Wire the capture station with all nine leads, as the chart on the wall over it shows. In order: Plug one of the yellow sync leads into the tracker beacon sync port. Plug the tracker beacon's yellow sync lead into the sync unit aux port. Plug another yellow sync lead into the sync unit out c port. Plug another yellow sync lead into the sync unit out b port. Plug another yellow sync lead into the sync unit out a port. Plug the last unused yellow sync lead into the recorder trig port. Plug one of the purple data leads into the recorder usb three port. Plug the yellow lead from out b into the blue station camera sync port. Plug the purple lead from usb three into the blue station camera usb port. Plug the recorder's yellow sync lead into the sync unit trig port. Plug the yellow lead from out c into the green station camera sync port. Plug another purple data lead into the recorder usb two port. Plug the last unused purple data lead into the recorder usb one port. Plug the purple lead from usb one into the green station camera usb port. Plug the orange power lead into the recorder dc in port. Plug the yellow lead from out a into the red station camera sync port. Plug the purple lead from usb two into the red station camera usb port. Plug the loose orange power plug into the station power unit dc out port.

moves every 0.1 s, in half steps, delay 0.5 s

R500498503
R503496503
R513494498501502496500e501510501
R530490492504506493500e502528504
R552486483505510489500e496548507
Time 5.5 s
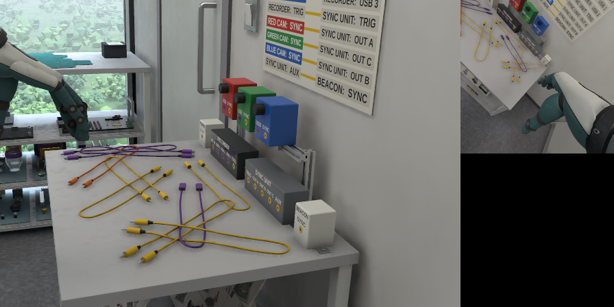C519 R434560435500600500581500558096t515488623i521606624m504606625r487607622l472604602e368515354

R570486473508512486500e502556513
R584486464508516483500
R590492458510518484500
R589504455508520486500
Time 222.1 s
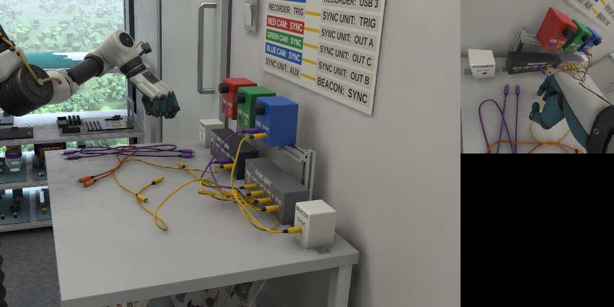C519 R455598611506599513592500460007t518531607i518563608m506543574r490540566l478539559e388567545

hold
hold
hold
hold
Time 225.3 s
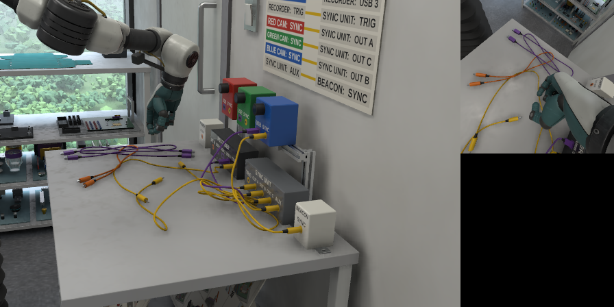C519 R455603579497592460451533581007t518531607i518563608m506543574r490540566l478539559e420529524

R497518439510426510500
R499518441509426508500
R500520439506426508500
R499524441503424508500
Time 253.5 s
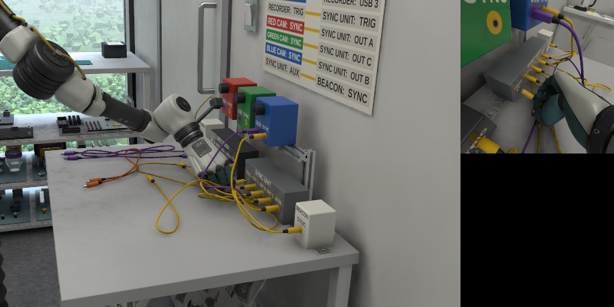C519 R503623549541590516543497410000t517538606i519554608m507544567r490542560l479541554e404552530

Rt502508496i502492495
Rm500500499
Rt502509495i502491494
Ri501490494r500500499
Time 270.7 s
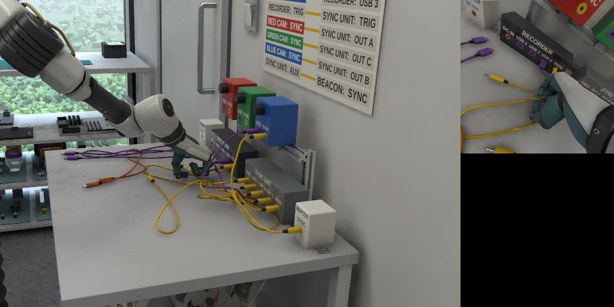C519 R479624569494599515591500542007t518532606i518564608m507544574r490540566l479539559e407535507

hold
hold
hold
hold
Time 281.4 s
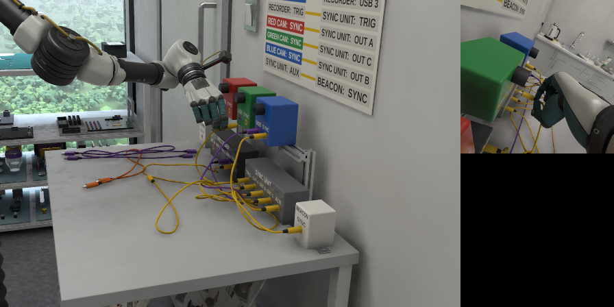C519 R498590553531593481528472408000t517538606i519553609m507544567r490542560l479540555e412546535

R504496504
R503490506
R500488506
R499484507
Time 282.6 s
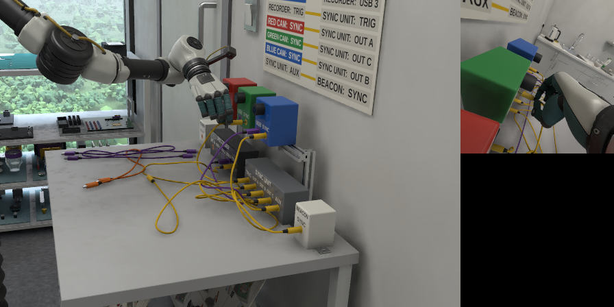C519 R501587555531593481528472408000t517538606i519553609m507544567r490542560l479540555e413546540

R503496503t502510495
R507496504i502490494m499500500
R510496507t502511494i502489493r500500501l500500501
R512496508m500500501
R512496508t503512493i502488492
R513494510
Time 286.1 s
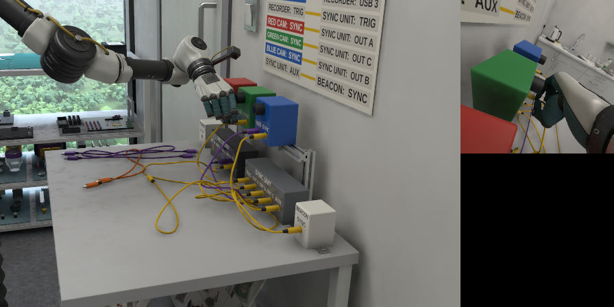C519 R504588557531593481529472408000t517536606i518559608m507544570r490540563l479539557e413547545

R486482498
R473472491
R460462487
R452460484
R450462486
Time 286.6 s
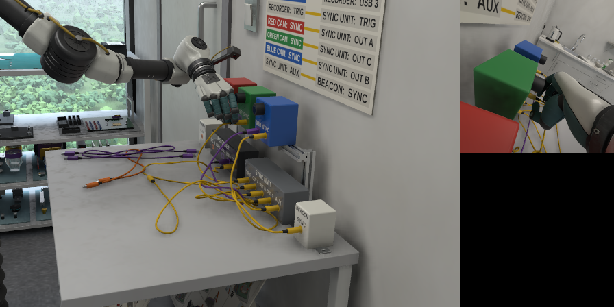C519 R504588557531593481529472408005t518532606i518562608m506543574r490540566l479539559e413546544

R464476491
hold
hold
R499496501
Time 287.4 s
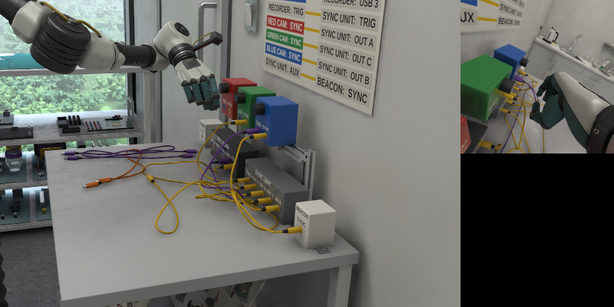C519 R493579554532593481529472408005t518532606i518562608m506544574r490540566l479539559e415538527

R447514532494468497500
R426518540493460499500
R402524545493452502500
R387528549495446509500
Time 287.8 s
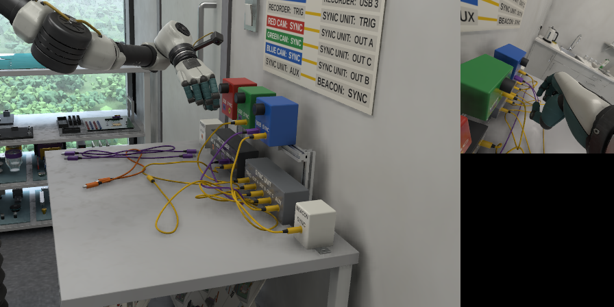C519 R493579554531593481529472408005t518532606i518562608m506544574r490540566l479539559e415538526

R382530551496442516500
R384532549496438521500
R394534548495434526500
R406534546492434528500
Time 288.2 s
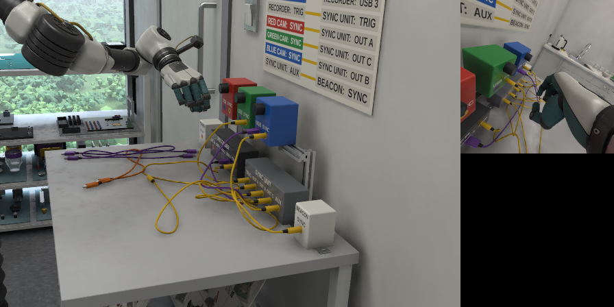C519 R484582560536592484545468417006t518532606i518563608m506544574r490540566l479539559e412539520

R418534546489434529500
R425534547487434529500
R433532544485434527500
R437530540485432527500
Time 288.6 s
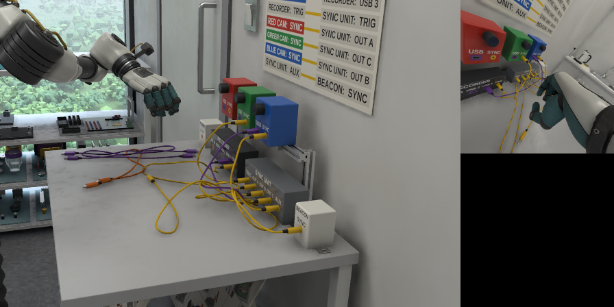C519 R459589570531595496579472446006t518531606i518563608m506544574r490540566l479539559e403541507

R441528538486432526500
R443528537488432524500
R444528535489432523500
R444528532491430521500
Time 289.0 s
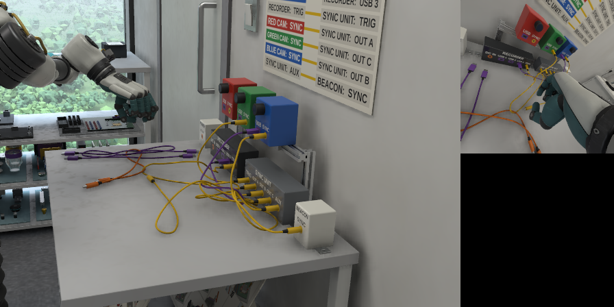C519 R442596579513599498599487489006t518531606i518563608m506544574r490540566l479539559e397543503

R444528530493430519500
R445528528496430518500
R445530525500430517500
R445530523503428517500
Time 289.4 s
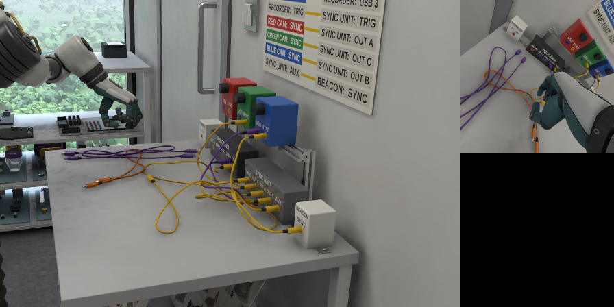C519 R431602585498600491594505535006t518531606i518563608m506544574r490540566l479539559e397541501

R447530518507432515500
R448528517513434515500
R449528515519440512500
R452528512520446511500
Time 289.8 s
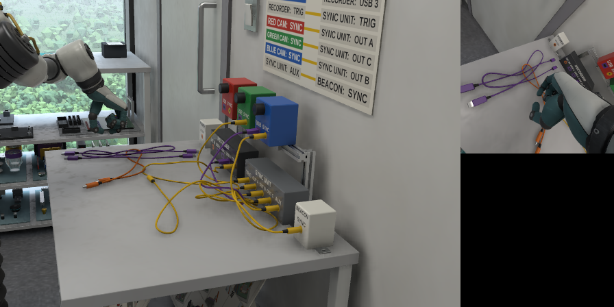C519 R420607590491598484565518573006t518531606i518563608m506544574r490540566l479539559e396541501

R458524509520454508500
R468518508520464505500
R478512506516476504500
R485510505511484503500
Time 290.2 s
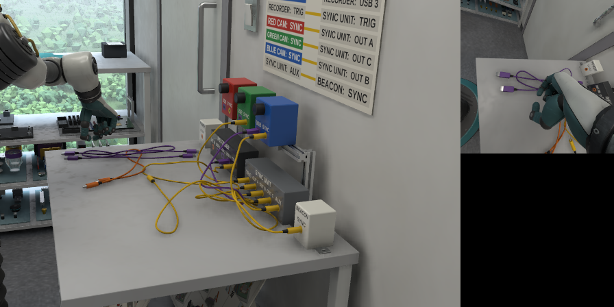C519 R409613594488598486523517596006t518531606i518563608m506544574r490540566l479539559e396542501

hold
hold
hold
hold
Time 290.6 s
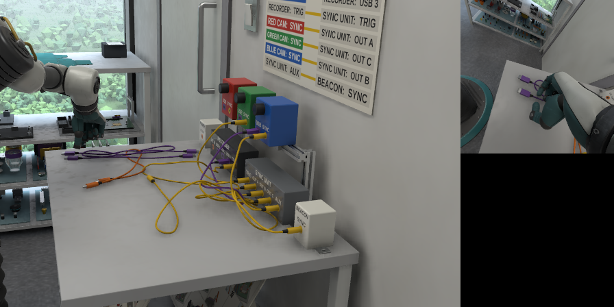C519 R401618596487599496494504600006t518531606i518563608m506544574r490540566l479539559e394543501

hold
hold
R499500501
hold
hold
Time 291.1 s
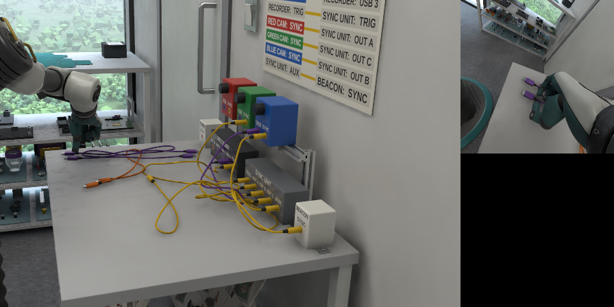C519 R400619596486599498489500599006t518531606i518563608m506544574r490540566l479539559e394543501

hold
R502508510
R505518518
R508526524
R506526522
R505524515
R502520507
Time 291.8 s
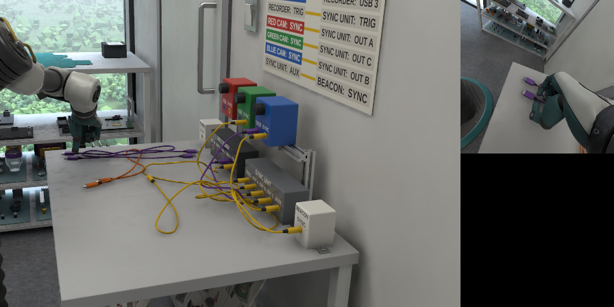C519 R400620596486599498489500599006t518531606i518563608m506544574r490540566l479539559e394544501

R499516501
R499512501
R499508501
R499506501i499500500
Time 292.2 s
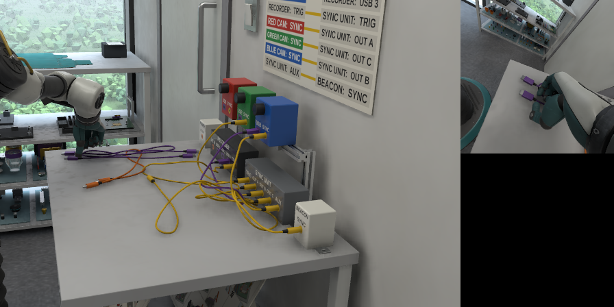C519 R402625600486599498489500599006t518531606i518563608m506544574r490540566l479539559e387553506

Rt500500501
hold
Ri499501501
hold
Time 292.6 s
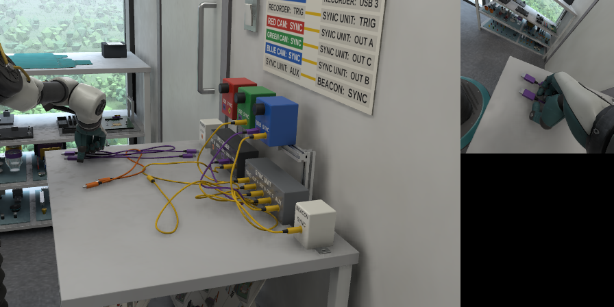C519 R402628600486599499489500599006t518531606i518562607m506544574r490540566l479539559e386555507

Rt500499501
R500506500t500504501i500496501
hold
Ri500496500
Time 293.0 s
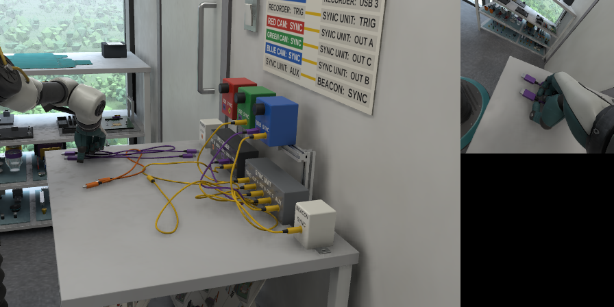C519 R402628600486599499489500599006t517532606i518562607m506544574r490540566l479539559e385555507

Rt500502500i501495500
Rt500502500
Rt500497500i501495500
Ri500495500
Ri500497500
Rt500503499i500497498m500500499r500500499
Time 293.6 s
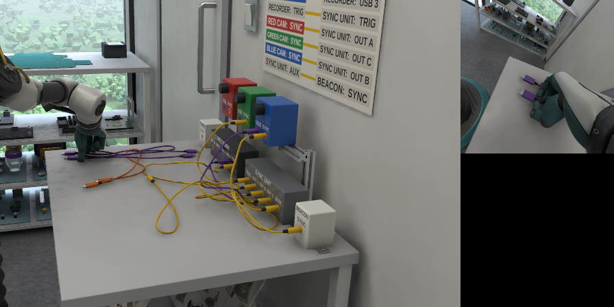C519 R402628601486599499489499599001t518536606i518559608m506544574r490540566l479539559e385555507

Rt501509497i501494496m500500497r500500497l501500498
Rt501512495i502491495m500500497
Rm500500497r500500497l501500497
Rm500500497r500500497
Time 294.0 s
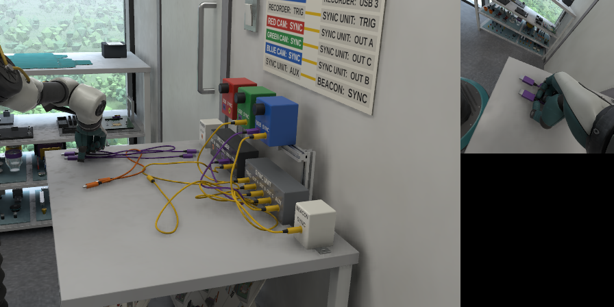C519 R402628601486599500489499599001t518533606i519556608m506544574r490540566l479539559e385555507

Ri501491496m500500497r500500497l501500497
R496502496t501508496m500500497r500500497
R496496496m500500497r500500497l500500498
R497490497t501509495i501490495m500500497r500501497l500500498
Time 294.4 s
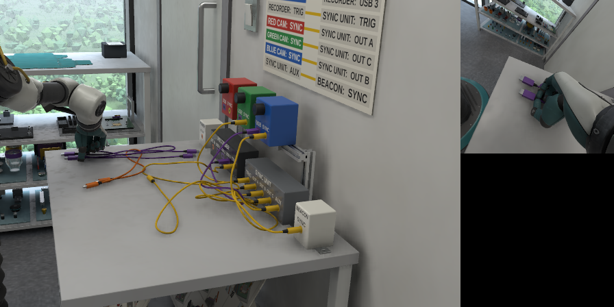C519 R402628601486599499489499599000t518539605i520554606m506544571r490540563l479539557e385555507

R499484499
R499480501t501508496i501491496m500500497r500501498l500501498
R499478501t500505498i500494498m500501498
R499482501t500504498i500495498m500501498r499501499
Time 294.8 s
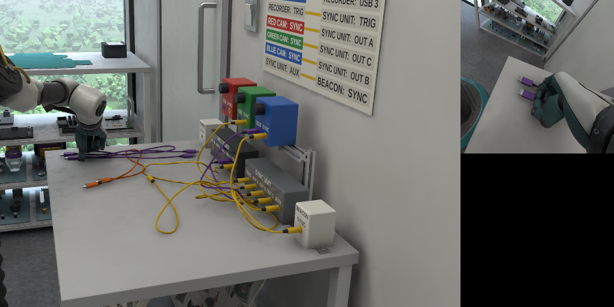C519 R402628601486599499489499599000t518539605i520554607m506544567r490540560l479539554e386555507

Rl500501499
Rr499501499
Rr500502499
hold
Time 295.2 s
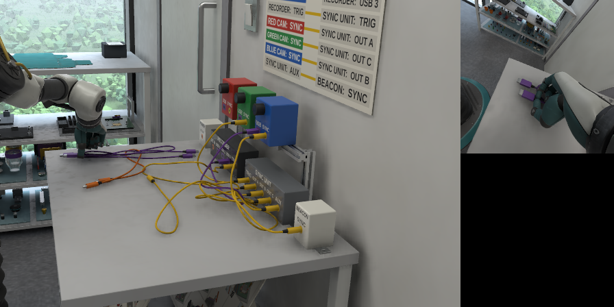C519 R402625600486599498489500599000t518538606i520553608m506544563r491541557l479540552e388552506

R500496503t501506497i501494497l500501500
R503490506500506500500i501493496
R507484507499514499500t501507497
R513476510497522500500
R519470512497530500500
R524462515499540499500
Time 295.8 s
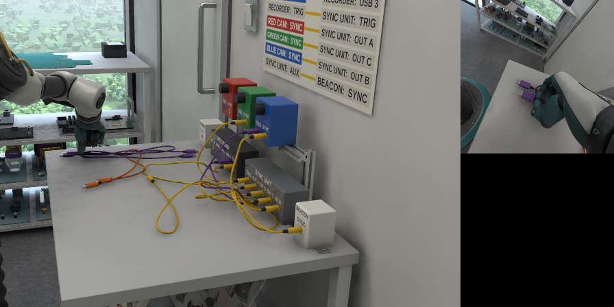C519 R402624600486599498489500599000t517538606i519554608m506545563r490543556l478541551e389551505

R527458515500548497500t501504498i501496498m500500501r500500501l501500501
R530454515501552499500m500500503r500499502l501499502
R531456511503554500500m500499504r500499503l501499503
R534458508504556498500m500499504r500499503
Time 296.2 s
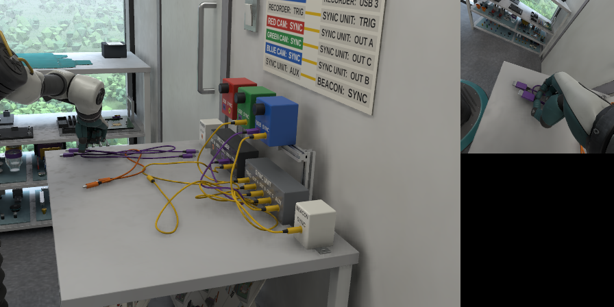C519 R404621601486599499500501600000t517538606i519553608m506545563r490543556l478542551e390550504

R537460502506558497500l500499502
R541462498507560496500m500500502r500499502
R545462493508564497500m500500502l500499502
R549466489510568496500
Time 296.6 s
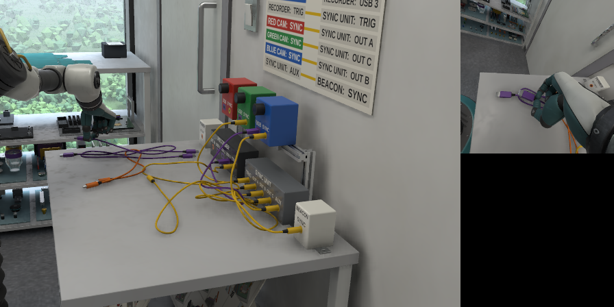C519 R410612604487599504532501595000t518538607i519553608m506544564r490542558l479541552e390548503

R555468483513572495500r500500501
R558472480514574494500m500500501
R560476477514572491500
R560482475514572491500
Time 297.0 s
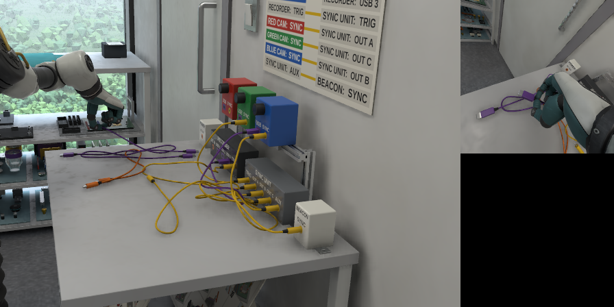C519 R418605604492599512566496575000t518538607i519553608m506544568r490541561l478540555e389548501

R562488473514572494500
R563496474513572495500
R567502476513572495500
R569512480511572497500
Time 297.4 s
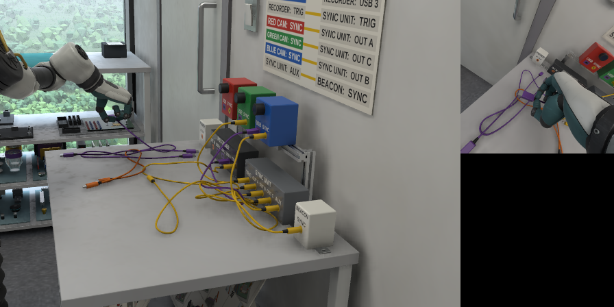C519 R428599601501598521591490541000t518538607i519553608m506543569r490541562l478539556e388549502

R573522484513574498500
R575534491511572500500
R579544495510572501500
R582554495510572501500
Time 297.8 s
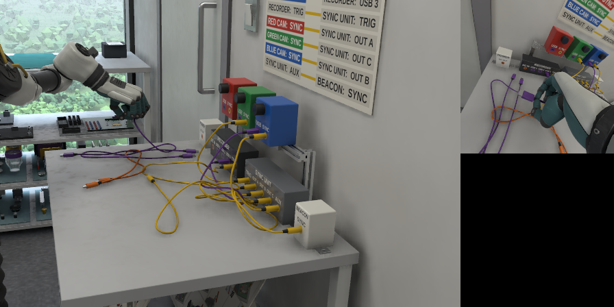C519 R443597595519595526598484486000t518538607i519553608m506543570r490541562l478539556e385557510

R582562495511570500500
R571568495511564500500
R561566494511556500500t501506497i501494497
R551560496510544501500
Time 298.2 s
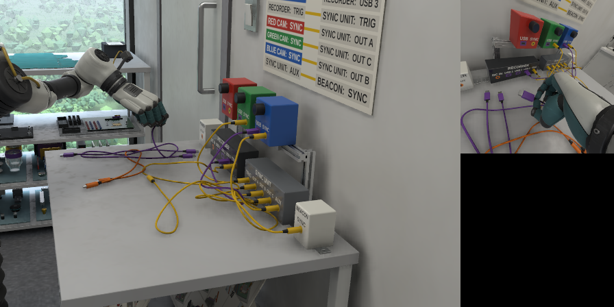C519 R458602591532592521579486440000t518538607i519553608m506543570r490541562l478539556e386565527

R547548500506528500500t501507496i501493496m500500499r500500499l501501499
R538532506503514500500
R533520509t501508496i501492495m500501498r500500498
R523506508500502500500
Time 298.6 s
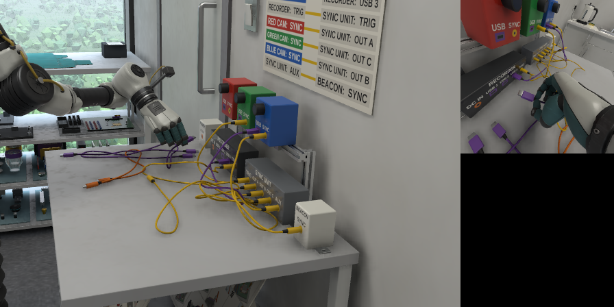C519 R474615590539591512544493410000t518538607i519553608m506543570r490541562l478539556e391566550

Rt501510495i502491494m500500498r500501498l500500498
R499496501500500500500m500500498
Rt501509495i502492495m500500497r500501498l500500498
Rt501507496i501493496r499501498l500501498
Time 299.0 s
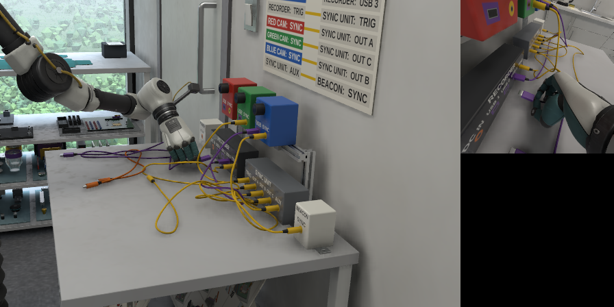C519 R483624590541591508527496404000t517538606i519553608m506543569r490541561l479540555e394562562

R497496497m500501498r499501498
Rm500501498
Rr500501499
hold
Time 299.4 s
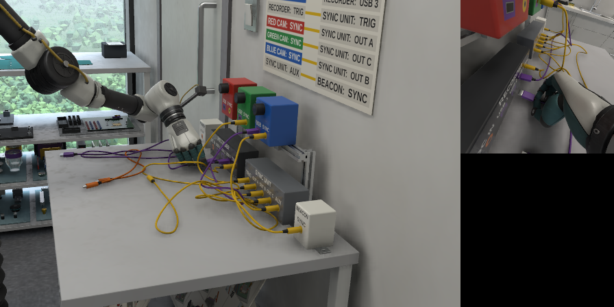C519 R486625591540591508526496404000t517538606i519553608m506544566r490542559l479540553e396560568

hold
R497490500500502500500
R499484501500504500500
R502486504500504500500
